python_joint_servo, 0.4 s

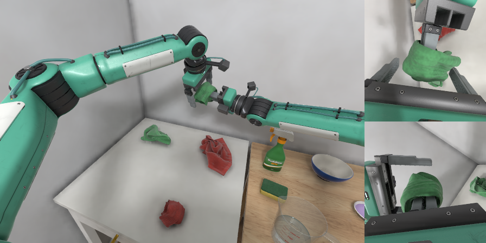R joints 101 26 -109 83 65 21 86, 751 64 1149, 40 91 7, 61 -21 -76, 4. L joints 107 23 -88 77 85 -80 -59, 750 74 1149, 45 -13 -88, -80 39 -47, 110. Torso joints 590. Base. Head 12 32. Camera 144 19 1403, 83 18 -53, 21 -98 0
right.servo_j([1.766, 0.451, -1.905, 1.445, 1.138, 0.360, 1.493])
right.gripper.move(0.004)
left.servo_j([1.861, 0.404, -1.537, 1.350, 1.485, -1.389, -1.034])
left.gripper.move(0.110)
torso.move(0.590)
base.move(0.000, 0.000, 0.000)
head.move(0.210, 0.559)

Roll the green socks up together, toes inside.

right.servo_j([1.766, 0.452, -1.905, 1.446, 1.138, 0.360, 1.494])
right.gripper.move(0.005)
left.servo_j([1.830, 0.391, -1.545, 1.331, 1.461, -1.362, -1.037])
